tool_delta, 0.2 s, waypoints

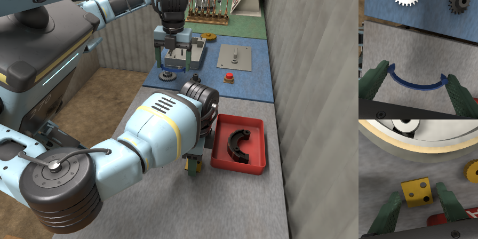R 45 536 438, 0 100 -1, 21 1 98, 54. L -16 417 754, 0 100 0, 98 0 -21, 86. Base. Camera 548, 1 66 75, 100 -1 0

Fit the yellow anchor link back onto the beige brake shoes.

R500500500500500500479 L500500500500500500494
